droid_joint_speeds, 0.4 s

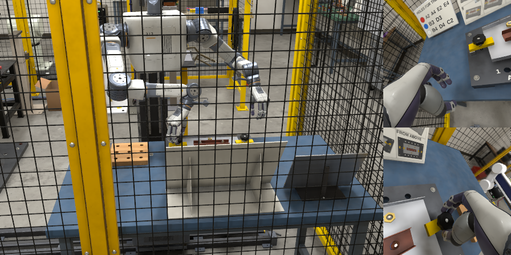R joints 65 5 -96 92 45 -115 148, 462 -2 92, 1 0 -100, 49 -87 1, 34, tips 3 22 123, 27 69 125, 8 74 126, -10 41 58, -22 41 53. L joints -34 44 25 129 38 -65 27, 374 412 120, 1 -7 -100, -98 -21 0, 35, tips 15 -22 124, 24 -72 125, 6 -72 125, -10 -40 66, -22 -39 59. Torso joints 799. Base. Camera 2068 -431 910, -87 27 -42, 29 96 0

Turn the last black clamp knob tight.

[0.00, -0.01, 0.00, -0.02, 0.00, 0.01, -0.01, 0.47, 0.025, -0.016, 0.003, -0.007, 0.026, 0.001, -0.005, 0.012, 0.000, 0.000, -0.003, 0.010, 0.002, -0.005, 0.011, 0.01, 0.01, -0.01, -0.01, 0.00, 0.00, 0.00, 0.64, 0.000, 0.000, 0.000, 0.000, 0.000, 0.000, 0.000, 0.000, 0.000, 0.000, 0.000, 0.000, 0.000, 0.000, 0.000, 0.000, 0.000, 0.000, 0.000]
